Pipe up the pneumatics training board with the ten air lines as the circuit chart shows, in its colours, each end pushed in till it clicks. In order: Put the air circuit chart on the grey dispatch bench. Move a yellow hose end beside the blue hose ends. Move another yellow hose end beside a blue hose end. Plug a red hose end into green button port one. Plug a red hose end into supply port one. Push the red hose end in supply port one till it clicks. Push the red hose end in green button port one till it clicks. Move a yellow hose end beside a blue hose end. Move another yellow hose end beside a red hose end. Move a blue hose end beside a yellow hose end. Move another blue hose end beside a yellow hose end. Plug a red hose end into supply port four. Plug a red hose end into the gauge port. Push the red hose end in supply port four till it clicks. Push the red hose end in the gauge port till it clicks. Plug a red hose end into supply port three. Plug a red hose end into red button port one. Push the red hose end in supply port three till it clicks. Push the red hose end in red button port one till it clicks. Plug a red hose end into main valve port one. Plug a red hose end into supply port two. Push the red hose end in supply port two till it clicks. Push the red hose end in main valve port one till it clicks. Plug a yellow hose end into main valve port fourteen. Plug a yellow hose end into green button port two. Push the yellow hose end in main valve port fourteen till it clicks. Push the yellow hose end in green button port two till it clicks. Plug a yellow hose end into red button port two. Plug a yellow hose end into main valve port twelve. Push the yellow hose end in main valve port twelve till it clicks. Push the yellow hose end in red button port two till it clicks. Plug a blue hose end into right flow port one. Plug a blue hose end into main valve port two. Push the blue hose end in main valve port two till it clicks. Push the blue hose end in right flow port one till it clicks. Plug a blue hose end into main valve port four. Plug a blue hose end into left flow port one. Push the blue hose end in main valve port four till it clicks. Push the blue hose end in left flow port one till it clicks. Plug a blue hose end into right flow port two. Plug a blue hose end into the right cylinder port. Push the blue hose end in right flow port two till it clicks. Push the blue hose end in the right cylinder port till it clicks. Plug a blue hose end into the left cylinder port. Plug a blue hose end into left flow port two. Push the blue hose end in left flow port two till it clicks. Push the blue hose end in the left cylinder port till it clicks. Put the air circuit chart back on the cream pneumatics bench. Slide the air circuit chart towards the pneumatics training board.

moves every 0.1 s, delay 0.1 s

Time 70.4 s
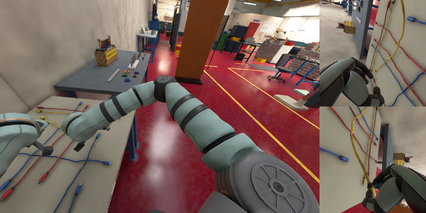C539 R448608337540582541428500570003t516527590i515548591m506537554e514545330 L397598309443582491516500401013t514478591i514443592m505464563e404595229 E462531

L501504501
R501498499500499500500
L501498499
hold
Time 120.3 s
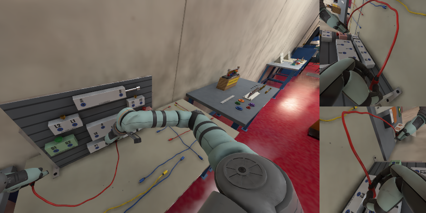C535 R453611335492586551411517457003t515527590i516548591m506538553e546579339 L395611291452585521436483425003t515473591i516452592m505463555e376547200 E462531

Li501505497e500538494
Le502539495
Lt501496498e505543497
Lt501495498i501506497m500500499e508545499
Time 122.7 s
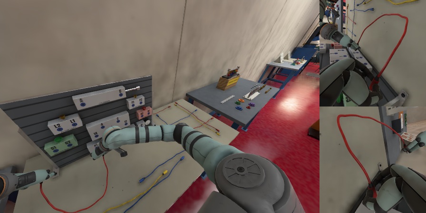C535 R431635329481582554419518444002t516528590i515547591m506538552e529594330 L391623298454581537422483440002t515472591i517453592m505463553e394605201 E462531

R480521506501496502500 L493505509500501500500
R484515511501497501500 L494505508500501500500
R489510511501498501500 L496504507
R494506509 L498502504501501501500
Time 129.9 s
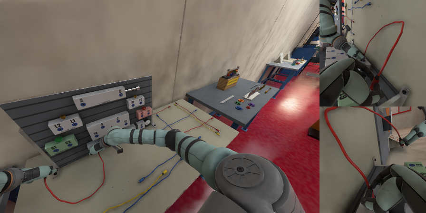C535 R419643340464582544420497440002t518527590i516545589m505538552e523597327 L387627303454580538421483441003t517472591i517453592m505463553e395606206 E462531

Rt499496500i499504501
R502497498t498496500i498509502m500499504
R502494497t498498500i498510502m500498506
R504489495i499506501m500499507
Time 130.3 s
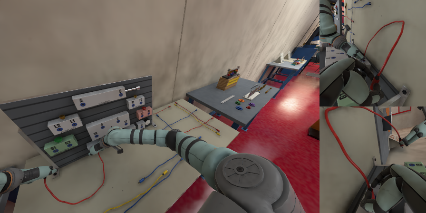C535 R419643340464582544420497440008t517523590i515550590m505538553e524597326 L388627303454580538421483441003t517472591i517453592m505463553e395605205 E462531

R505485494m500500505 Lt500491496
R505485495t499500500m500500504
R504488496m500500503
hold
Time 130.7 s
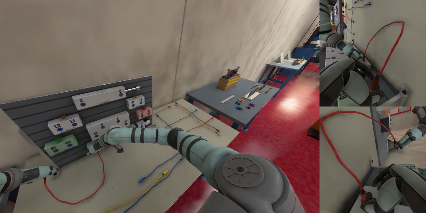C535 R421637338464582544420497440011t515523590i514556591m505536561e527596328 L388627303454580538421483441003t517472591i517453592m505463553e395605205 E462531

R501497499
hold
hold
R504492499501499500500t500499500i500501500
R507484499502499499500 L501498500
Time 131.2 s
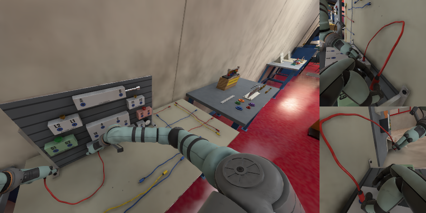C535 R421637337464582544420496440011t515523590i514556591m505536562e527595328 L388627303454580538421483441003t517472591i517453592m505463553e395606205 E462531

R511473500503500497500 L503496503498499499500
R515463501504500495500 L505493507497499498500
R517456501504500494500 L507490513495499496500
R518452500505500493500 L509487517493499495500
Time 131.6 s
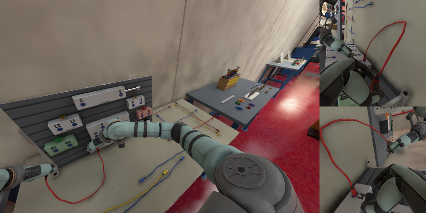C535 R426623338468581548420504440012t515522590i514557591m505536562e531587335 L389625305456583535421483441003t517472591i517453592m505463553e394603210 E462531

R518454500504500493500 L510486519492499494500
R517459501504500494500 L510486519492498494500e502485532
R513469501503500496500 L508488514495498496500
R508479500501500497500 L505492509497499498500
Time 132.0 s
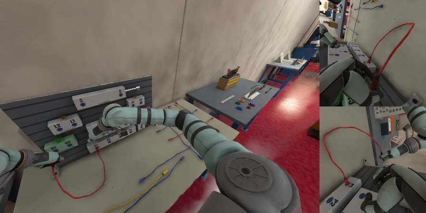C535 R433607338474580553421514440012t515522590i514557591m505536562e533576339 L393621312462589525421483441003t517472591i517453592m505463553e394597220 E462531

R504488498 L503496504t500490496
hold
L500498498500500500500
R500499499501500500500
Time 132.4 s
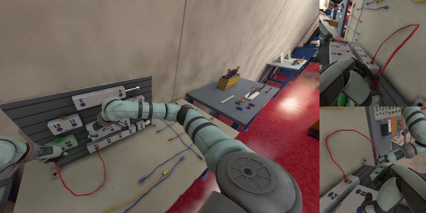C535 R435602338476581554421517440012t515522590i514557591m505536562e533572340 L394619315464591522421482441003t516472591i517453592m505463553e394595224 E462531

L501498499
R501498499500500500500
hold
L500499500
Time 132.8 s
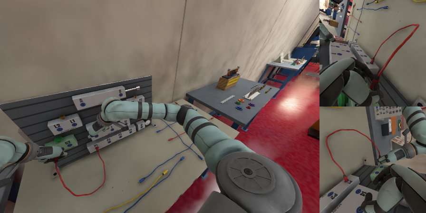C535 R435602338476580555421517441012t515522590i514557591m505536562e533572340 L394619315464591522421482441003t516472591i517453592m505463553e394595224 E462531

L498499502499501499500
L496498504498502498500
L494498507498503498500
L493498509498503499500
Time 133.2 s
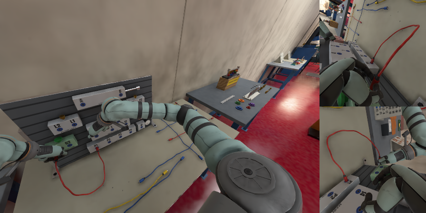C535 R435602338476580555421517441012t515522590i514557591m505536562e533572340 L392619316466592521419483443003t516472591i517453592m505463553e394593227 E462531

L494498508t500489495i501511493
L496498505t501487493i502513491
L496498504500500500500t500488494i501512492
L495498503t500490495i501510494
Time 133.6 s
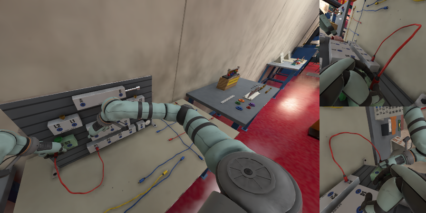C535 R435602338476580555421517441012t515522590i514557591m505536562e533572340 L390619319467592520418483445003t516472591i516453592m505463553e395591230 E462531

L495498503t500489495i502511493
L496498503t500487493i502513491
L496499503t500485492i502515489
Lt500483491i504517488
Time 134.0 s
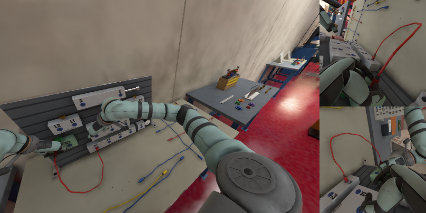C535 R434602339476580555421517441012t515522590i514557591m505536562e532572340 L388619321467592520418483446002t517472590i515452592m505463553e395590233 E462531

Lt499482490i504518486
Lt499481489i504519485
hold
hold
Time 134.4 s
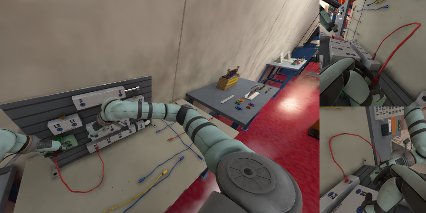C535 R434602339476580555421517441012t515522590i514557591m505536562e532572340 L388619321467592520418482446002t518472590i516452592m505463553e395590233 E462531

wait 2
L499499500t499489495i502512493
L500499500t500499500i500501500
R500499500 Lt500501500i500499500
L500499499t500502500i500498500
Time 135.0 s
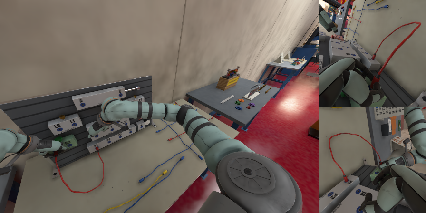C535 R435602339476580555421517441012t515522590i514557591m505536562e533572340 L388619321467592520418482446003t519472591i516452592m505463553e395590233 E462531

Lt499502500i500498500
L502498498501500500500t500503500i500498500
L503498496505500500500t498506501i499493499m500501503
L504499494509499499500t497505500i499494499m500500505
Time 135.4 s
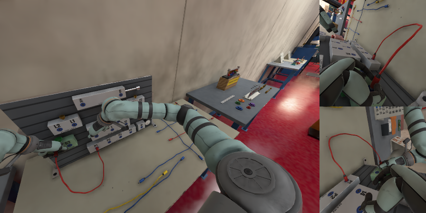C535 R435602338476580555421517441012t515522590i514557591m505536562e533572340 L389619320467592523418484445008t518476591i515448592m505463553e395592230 E462531

L505500491514498499500t497501500m500500506
L506500490519498499500i500499500m500500505
L505500490517498499500m500500504
L503500492513499499500m500500503
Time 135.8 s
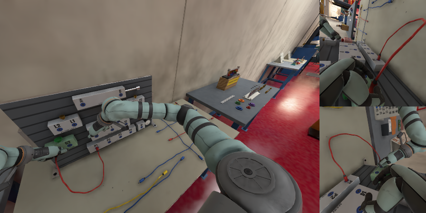C535 R435602338476580555421517441012t515522590i514557591m505536562e533572340 L391619317468584543420499440011t515477591i515444592m505463560e396602219 E462531

L502499496507499499500t499500500m500500502
hold
hold
hold
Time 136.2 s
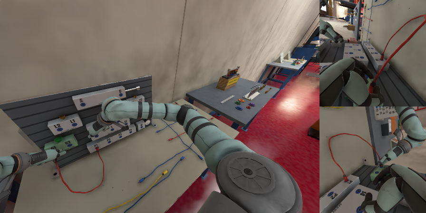C535 R435602339476580555421517441012t515522590i514557591m505536562e533572340 L391620317468582547420504440011t514477591i515444592m505463562e397605216 E462531

L502498500t500498500i500502500
L503498500501501500500t500495500i500505500
L503498499
L502498499i500505500
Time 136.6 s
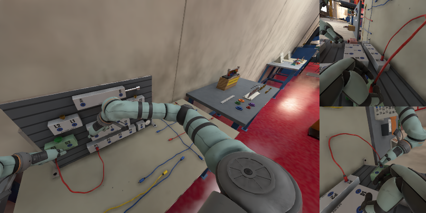C535 R435602338476580555421517441012t515522590i514557591m505536562e533572340 L392619317468582548420504440006t514474591i515447592m505463562e398605216 E462531

L500498500i500505500
L500498501i500505500
L500498502t500499500i501505500
L499498502t500502500i501505500
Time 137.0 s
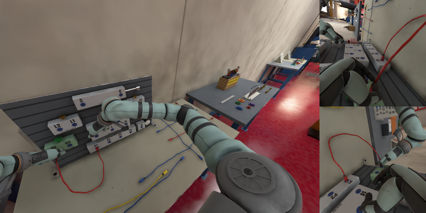C535 R435602339476580555421517441012t515522590i514557591m505536562e533572340 L392619318468582548420504441002t515472591i515453592m505463562e398605216 E462531

Li500505500
L499497502t499498498i500502498
Lt500493497i501503497m500500498
L498497502t500490495i501504496m500500497
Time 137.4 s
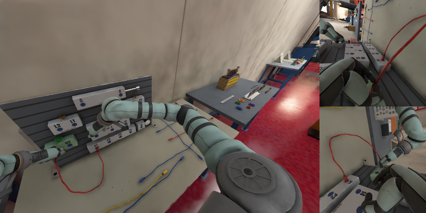C535 R435602339476580555421517441012t515522590i514557591m505536562e533572340 L391619318468582548420504441002t516473590i516455591m505463562e397604217 E462531

Lt499491497
Li501507497m500500497
hold
hold
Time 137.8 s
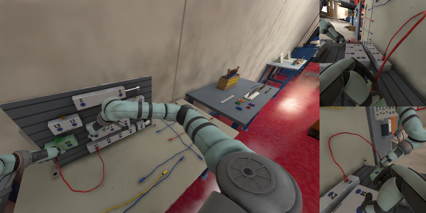C535 R435602339476580555421517441012t515522590i514557591m505536562e533572340 L391618318468582548420504441001t517472590i516454591m505463558e397604218 E462531

Lm500500497
L497500502
L496500503
L494499504m500500498
L492499506
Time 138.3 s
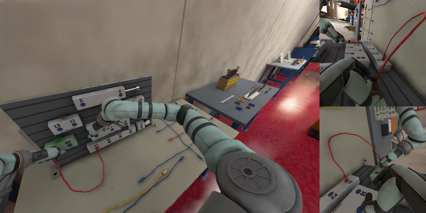C535 R434602339476580555421517441012t515522590i514557591m505536562e532572341 L391619319468582548420504441001t517472590i516454591m505463555e397604218 E462531

L492500507
Lt499491496m500499498
L495500504
hold
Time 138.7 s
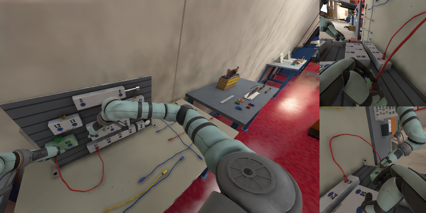C535 R434601339476580555421517441012t515522590i514557591m505536562e532572341 L390618320469582548420504441002t517472590i516455591m506462553e396603220 E462531

hold
L496500503t498492496i500506497m500500501
L498499502t498497498i500500499m500501504
L499499501t498502500i499493501m500501507
L501498500t498505501i499490501
